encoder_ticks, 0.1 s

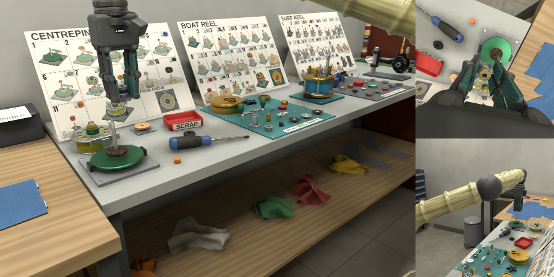R joints 114 25 70 74 113 88 -87, 881 -95 157, 0 0 -100, 74 67 0, 29. Torso joints 413. Base. Camera 641 521 313, 10 -91 -39, -100 -9 -3
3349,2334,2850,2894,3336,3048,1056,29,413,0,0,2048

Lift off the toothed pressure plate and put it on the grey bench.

3359,2390,2842,2949,3330,3046,1054,0,413,0,0,2048
